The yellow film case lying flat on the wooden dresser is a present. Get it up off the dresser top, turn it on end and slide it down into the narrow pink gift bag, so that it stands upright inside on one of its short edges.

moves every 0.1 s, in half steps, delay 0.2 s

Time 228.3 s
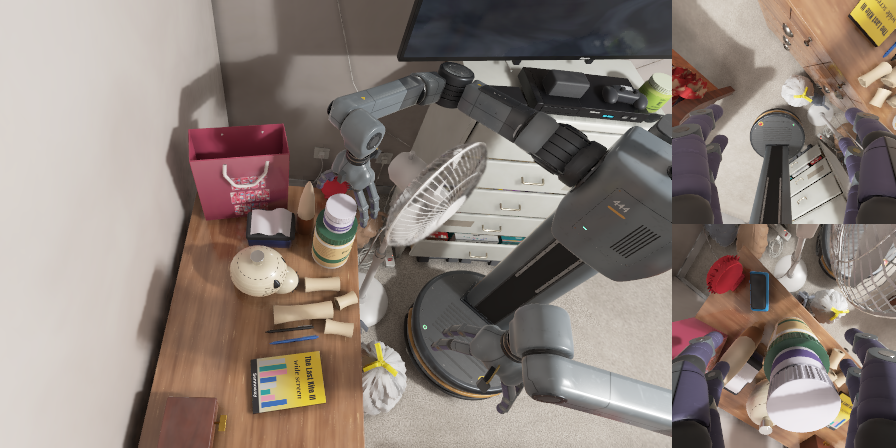C557 R539727414500600500571500429151t522413676i522587676m478587676r478413676e611680489 L604713296500600500429500571151t522588676i522412676m478412676r478588676e704662266

hold
R500494500 L500494500
R500482500e500484500 L500482500e500484500
R500466500e500466500 L500466500e500466500
R502454499e500456500 L503454501e500456500
R503446501e499456498 L503448501e500454500
R502448499e500456500 L502450499e500454500
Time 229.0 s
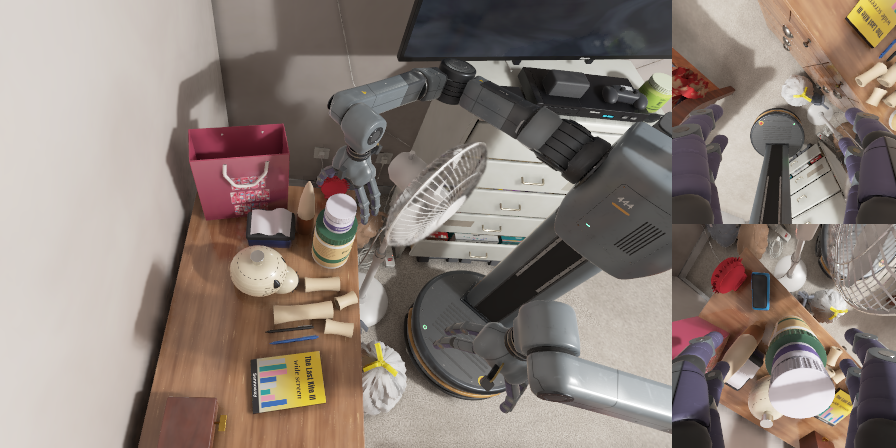C557 R538722414500600500571500429151t522413676i522587676m478587676r478413676e611676489 L604707295500600500429500571151t522588676i522412676m478412676r478588676e704658266

R500456500e500456500 L500456500e500454500
R500460500e500456500 L500458500e500456500
R500458500e500456500 L500456500e500456500
R500460500e500456500 L500460500e500458500
R500470500e501458502 L502470499e499464498
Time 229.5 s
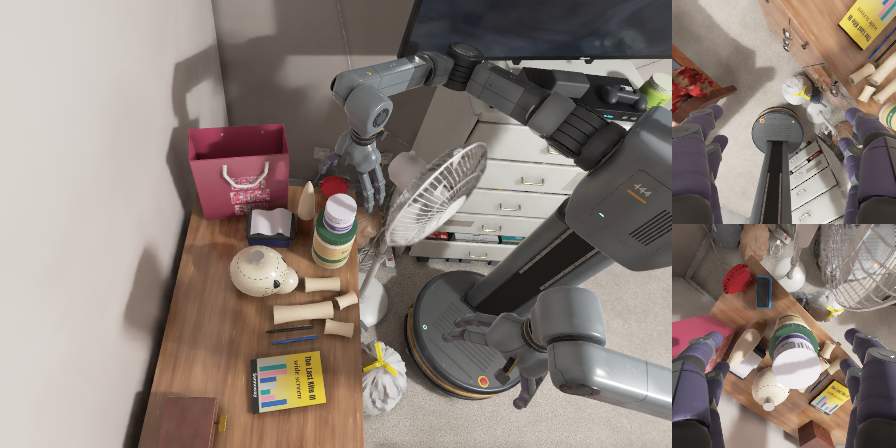C557 R539708414500600500571500429151t522413676i522587676m478587676r478413676e611664489 L604694296500600500429500571151t522588676i522412676m478412676r478588676e704645266

R502486499e501476502 L502486499e499480498
hold
R500500500
hold
hold
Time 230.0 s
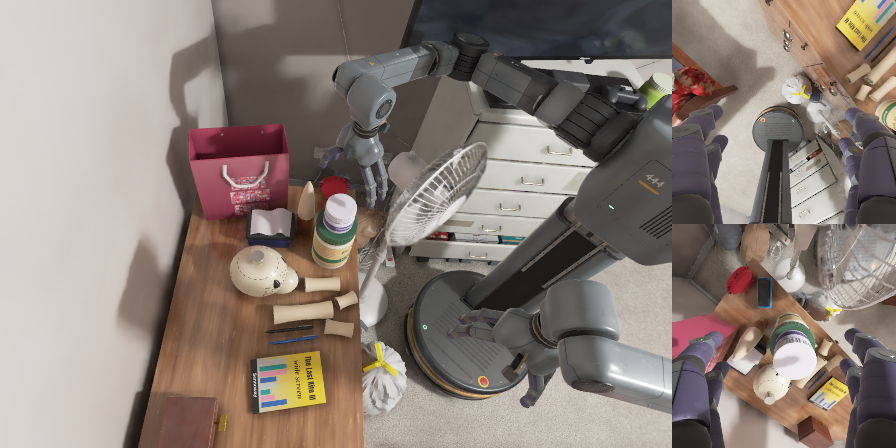C557 R539704414500600500571500429151t522413676i522587676m478587676r478413676e611656489 L604689295500600500429500571151t522588676i522412676m478412676r478588676e704638266

R499496503494500501500 L508498498
R495492503488498502500 L517498493
R488490504479496502500e519534510 L531498486
R481486503468494503500 L543498479
R475484504455492506500 L557500474
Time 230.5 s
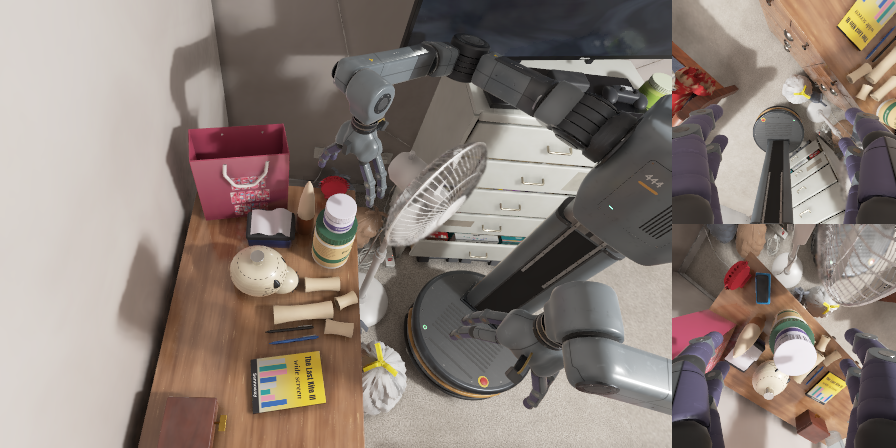C557 R538703414499600496571497430151t522413676i522587676m478587676r478413676e613657490 L605689295500600500430500571151t522588676i522412676m478412676r478588676e706638265

R468484503447490508500 L568500471
R460486501444488509500 L579500465
R452490496442486510500 L583498460
R448496487445484511500 L580500462
R441502479447484512500 L573502466
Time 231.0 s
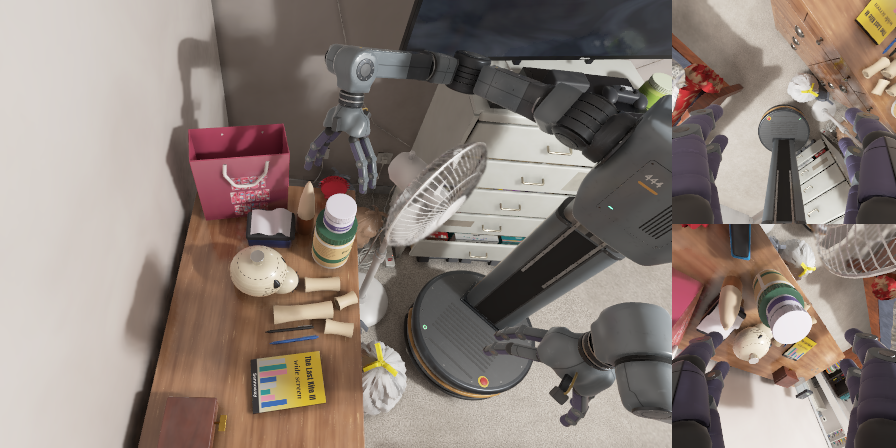C557 R528698413497587450579471445151t522413676i522587676m478587676r478413676e620670493 L624689286499600500430500571151t522588676i522412676m478412676r478588676e722640257

R439506471455486513500 L559502471
R441512466461486512500 L546500476
R446514463472488511500 L533498485
R454514464481490510500 L520498491
R462512466487492509500 L509500495
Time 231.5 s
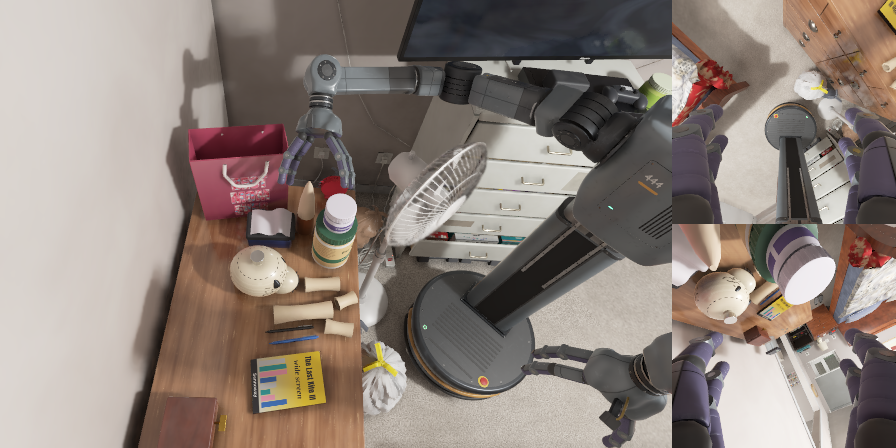C557 R514698406500560420588462471151t522413676i522587676m478587676r478413676e616675487 L640689279499600500429500571151t522588676i522412676m478412676r478588676e741642252

R469514467492494506500
R473512471497496506500
R477512474498498505500
R481510476500498504500
R483510477502496504500
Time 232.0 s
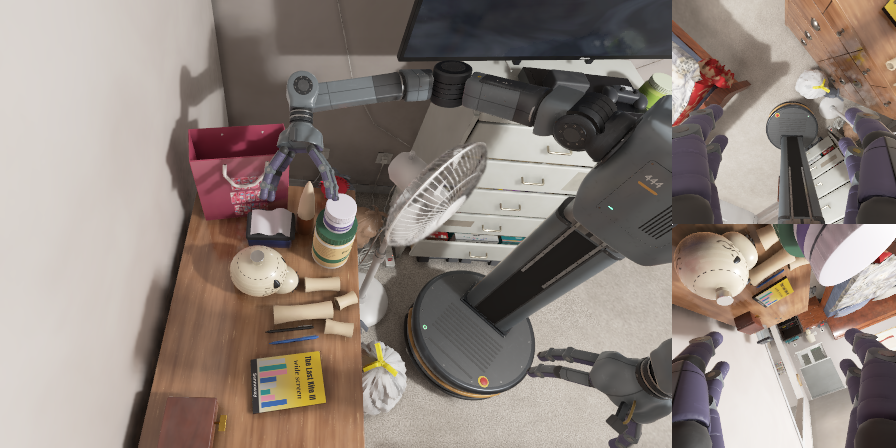C557 R504702396503550413592466483151t522413676i522587676m478587676r478413676e606671479 L643689278500600500430500571151t522588676i522412676m478412676r478588676e744642252

R484510474504496503500
R482512471505496504500
R481514465507496505500
R480516458509496504500
R482516453512494505500
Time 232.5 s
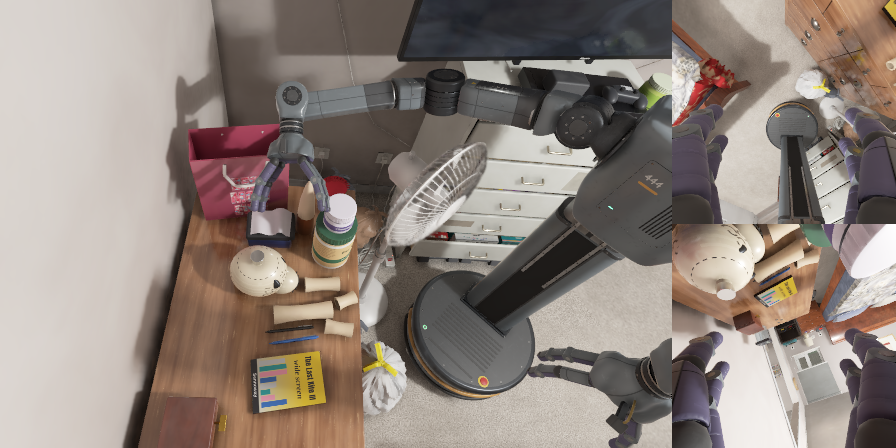C557 R499705389505552415594469487151t522413676i522587676m478587676r478413676e600672471 L643689278500600500430500571151t522588676i522412676m478412676r478588676e744642252

R483520446514492506500
R482520441517492507500
R483524430523492508500
R485528420528490510500
R489530411533486512500
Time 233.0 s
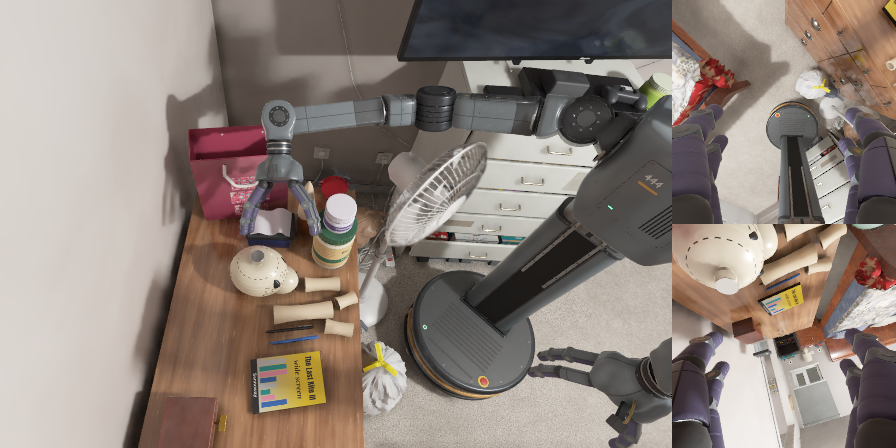C557 R494711374508563423596475490151t522413676i522587676m478587676r478413676e592674455 L643689278500600500429500571151t522588676i522412676m478412676r478588676e744642252

R496534398541484514500
R505538389548480518500
R513540387550476521500
R518538393552474525500
R525540403550472526500
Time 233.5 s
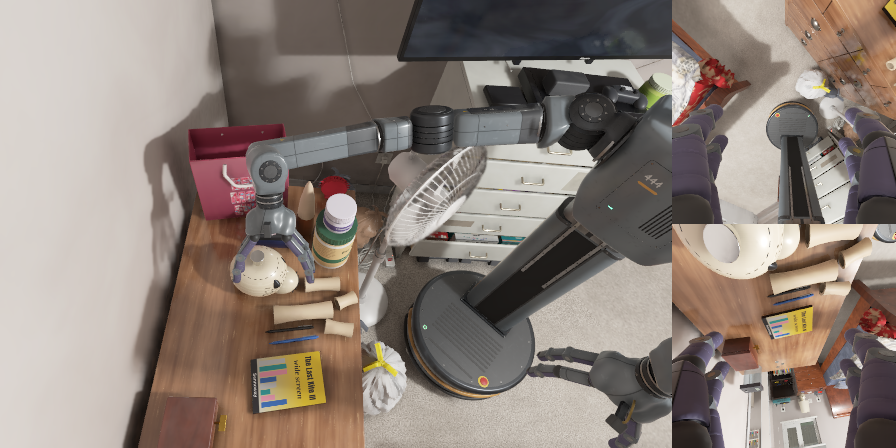C557 R493722348509587452599490500151t522413676i522587676m478587676r478413676e583668428 L642689278500600500429500571151t522588676i522412676m478412676r478588676e744642252

R532540411546470528500
R537540420545466528500
R537540428541464530500
R539542436538462530500
R541544444536460529500
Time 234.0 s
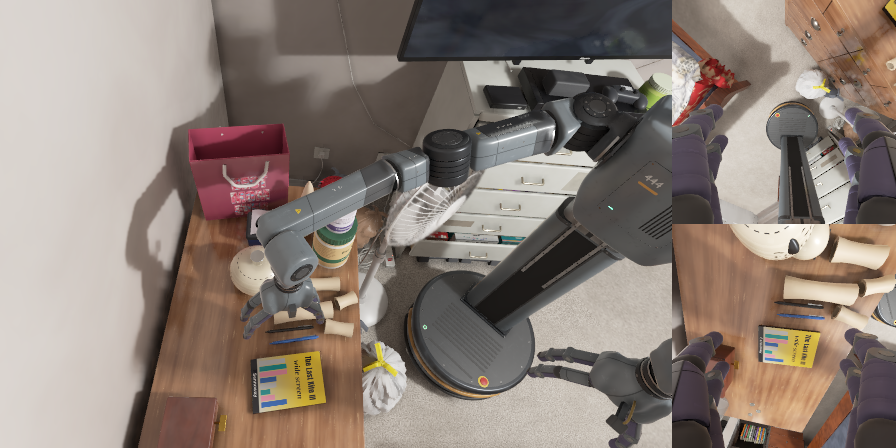C557 R500733325493600494595509530151t522413676i522587676m478587676r478413676e585660399 L643689278500600500430500571151t522588676i522412676m478412676r478588676e744642252

R540542452532456531500
R538542460529454530500
R536542465527454529500
R536544470525454530500
R534544475525452530500
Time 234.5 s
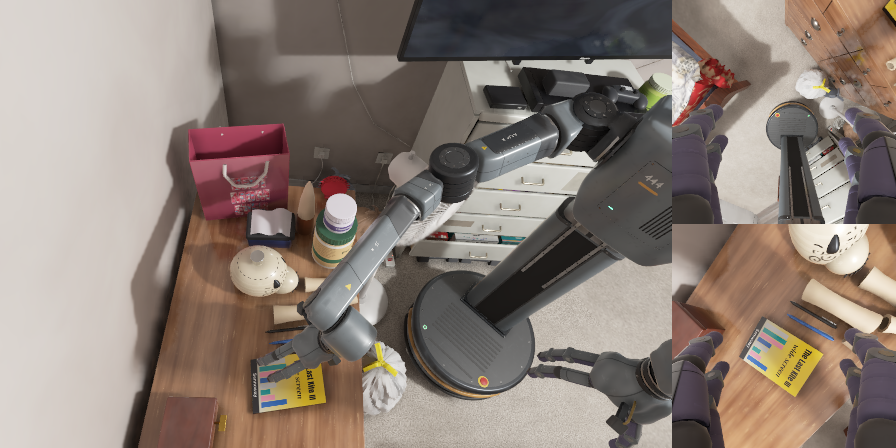C557 R509745312462591515570518569151t522413676i522587676m478587676r478413676e589664391 L643689278500600500430500571151t522588676i522412676m478412676r478588676e744642252

R532542479524450528500
R531542481521450527500
R529542487519450526500
R527542490519452526500
R522538491518456525500
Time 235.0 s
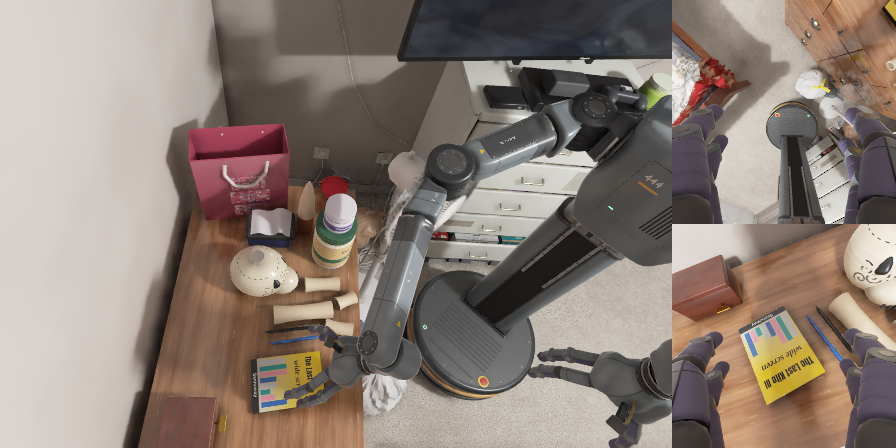C557 R517756305432573508526513596151t522413676i522587676m478587676r478413676e588668394 L643689278500600500429500571151t522588676i522412676m478412676r478588676e744642252

R519530492513462520500
R513522495510472515500e497492511
R510516497507480510500e497488499
R505508497503488505500e498492496
Re499496498
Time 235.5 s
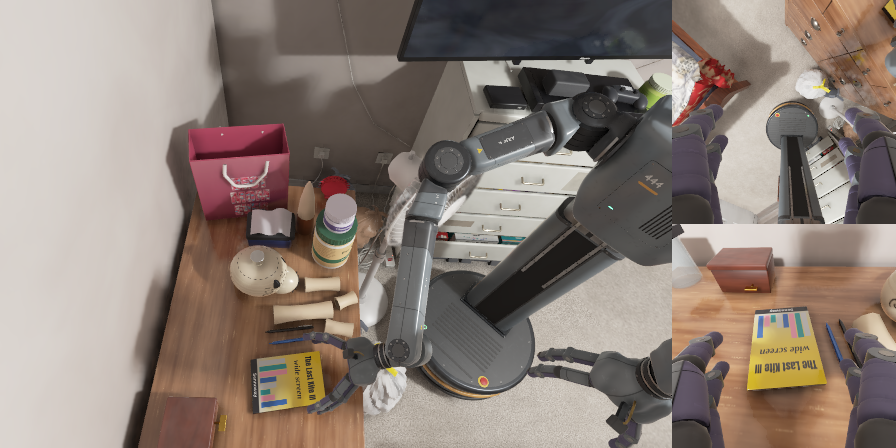C557 R521764302419558490489501599151t522413676i522587676m478587676r478413676e587670399 L643689278500600500429500571151t522588676i522412676m478412676r478588676e744642252

hold
hold
hold
R501506502
R501514502e502496487
R501524502e505496479
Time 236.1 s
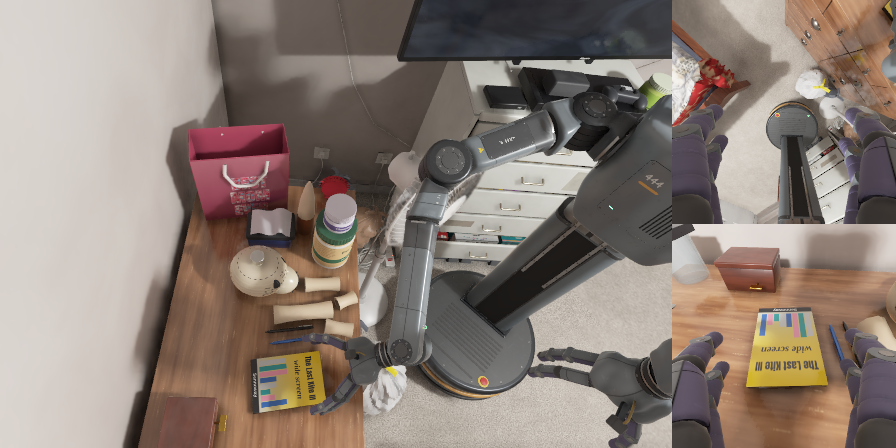C557 R522765302419557488485500599151t522413676i522587676m478587676r478413676e587668399 L643689278500600500430500571151t522588676i522412676m478412676r478588676e744642252

R501532502e508504480
R500538504e509508482
R500534504e508504477
R500526504e508504480
R503520501
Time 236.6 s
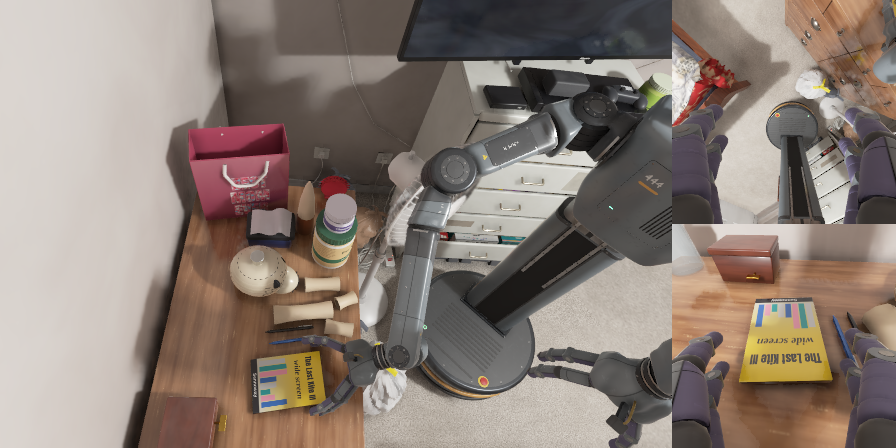C557 R522773303419557488485500599151t522413676i522587676m478587676r478413676e589669394 L643689278500600500429500571151t522588676i522412676m478412676r478588676e744642252

R501514502
R500508500
hold
R500502500
hold
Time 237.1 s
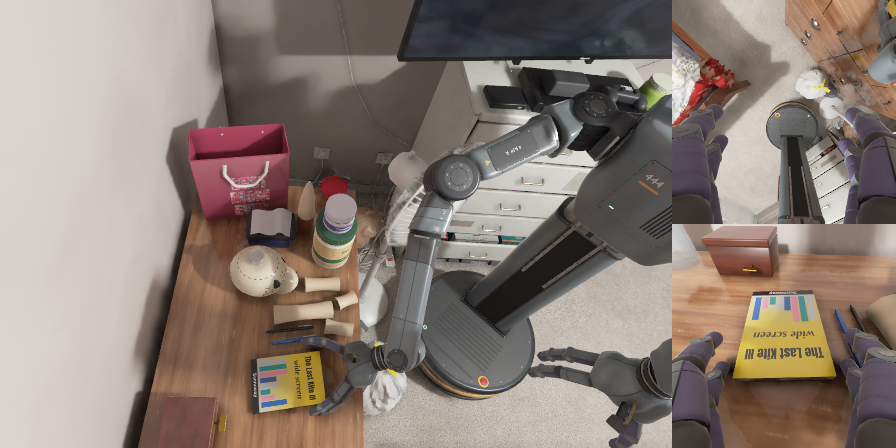C557 R522777303419557488485500599151t522413676i522587676m478588676r478413676e590670391 L643689278500600500430500571151t522588676i522412676m478412676r478588676e744642252

hold
R500498500
R500496500
R500496500
Rt500504500i500496500m500496500r500504500
Rt500512500i500488500m500488500r500512500
R500500500m500488500
Rt500509500i500489500m500489500r500511500
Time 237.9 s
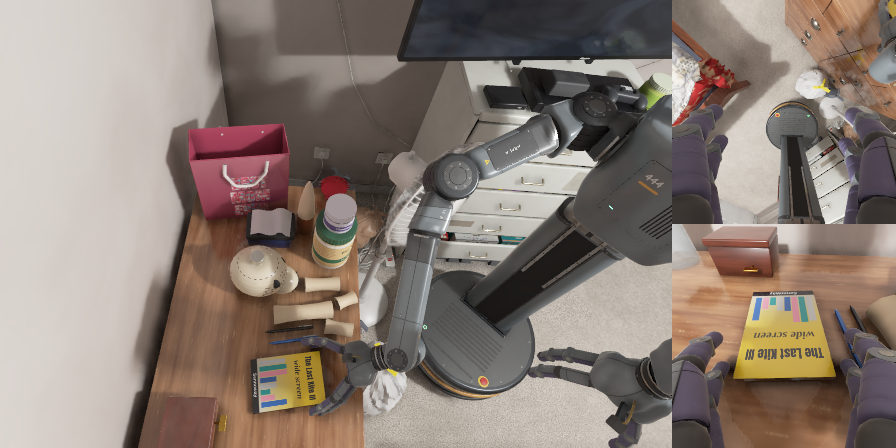C557 R522776303419557488485500599151t522413676i522586676m478587676r478414676e590670392 L643689278500600500429500571151t522588676i522412676m478412676r478588676e744642252

Rt500506500i500489500m500489500r500511500
Rt500505500i500489500m500501500r500499500
Rt500506499i500491499
Rt500507500i500496500
Rt500507500i500497500
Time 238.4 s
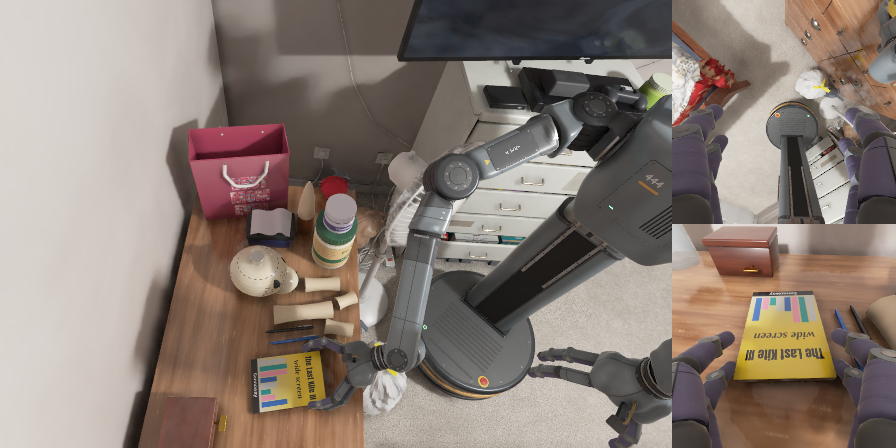C557 R522777303419557488485500599120t522429676i522567676m478575675r478425675e590670391 L643689278500600500429500571151t522588676i522412676m478412676r478588676e744642252

Rt500497501i500496501m500494501r500506501
Rt500499501i500490501m500488502r500512502
Rt500499500i500500499m500499500r500502500
Ri500503499m500501500r500499500
Rt500501499
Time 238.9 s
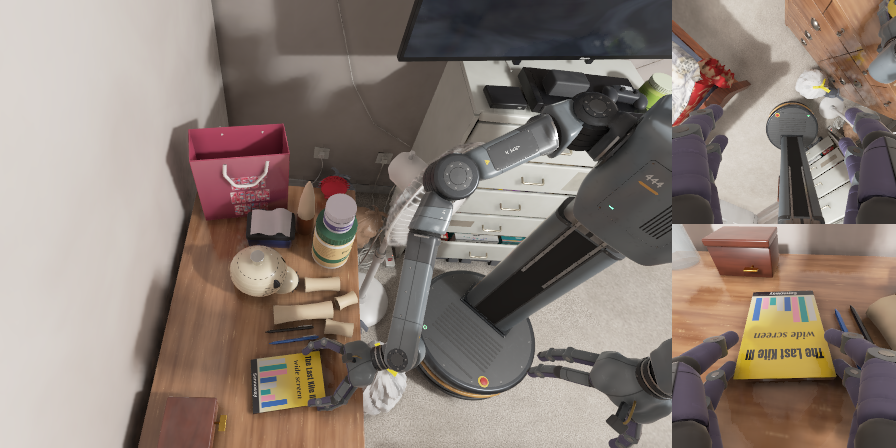C557 R522777303419557488485500599108t522432677i522560677m478575676r478425676e590670391 L643689278500600500429500571151t522588676i522412676m478412676r478588676e744642252

Rt500501499
Rt500502500
Rt500502500
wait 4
Rt500495500i500499500m500499500
Rt500499500i500494500m500494501r500506501
Rt500503501i500489501m500488502r500511502
Rt500508501i500486501m500485503r500515503
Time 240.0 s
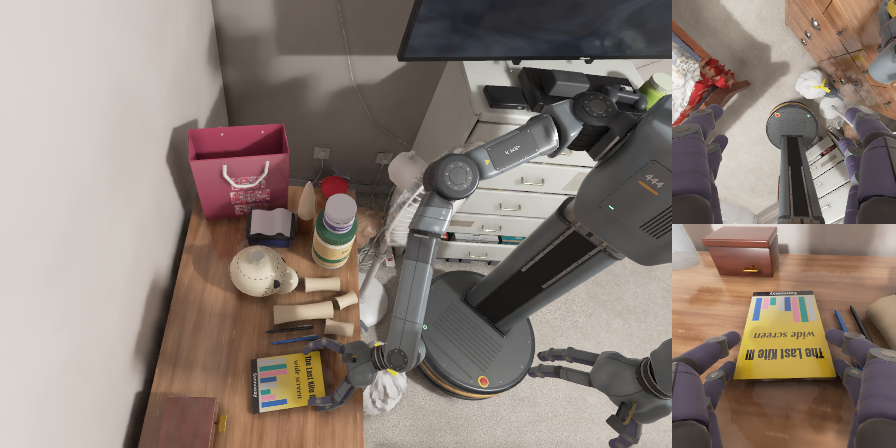C557 R522777303419557488485500599109t522434676i522562676m478577676r478423676e590670391 L643689278500600500430500571151t522588676i522412676m478412676r478588676e744642252

Rr500514502
Ri500494500
hold
Rr500513502
Rm500486502
R500494500
